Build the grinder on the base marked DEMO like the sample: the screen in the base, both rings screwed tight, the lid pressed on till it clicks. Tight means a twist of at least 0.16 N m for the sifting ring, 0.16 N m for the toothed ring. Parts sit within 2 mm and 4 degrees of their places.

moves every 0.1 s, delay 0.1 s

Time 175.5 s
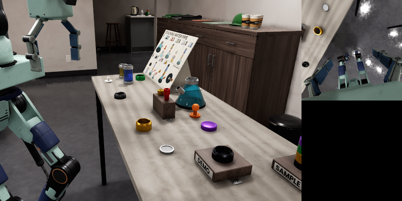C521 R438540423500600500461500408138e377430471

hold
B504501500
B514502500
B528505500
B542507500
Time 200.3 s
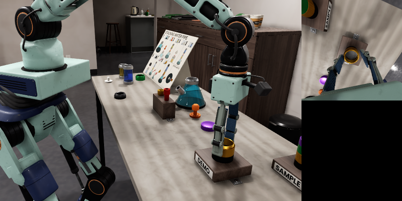C521 R548584399500600500446499416064e479475435

R500500500501447500500
R500500500500451500500
R500500500500470500500
hold
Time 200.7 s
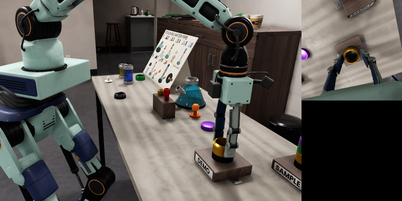C521 R548584399500600500520500402064e476475429

R500500500500499500500
R500500500500500500480
hold
hold
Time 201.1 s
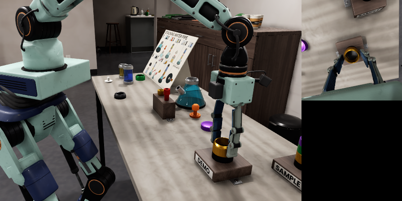C521 R548584399500600500529500404063e476475429

hold
hold
hold
R500501500500502500500
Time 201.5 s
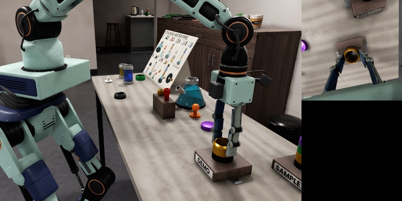C521 R548584399500600500529500404055e476475429

R500501500500512500500
R500501500500524500500
R500501500500538500500
R499501500500547500500
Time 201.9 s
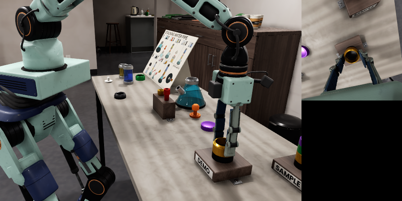C521 R548584399500600500511500401054e476475430

R499501500500551500500
R499501499500552500500
R499501499500553500500
R499500499499552500500
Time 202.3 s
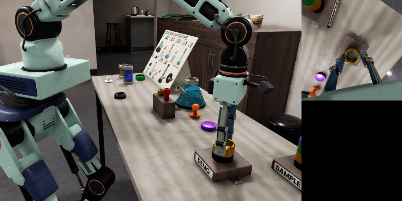C521 R548584399500600500440500420054e479475435

R499500499499553500500
R499500499499553500500
R499500499499553500500
R499500499499552500500
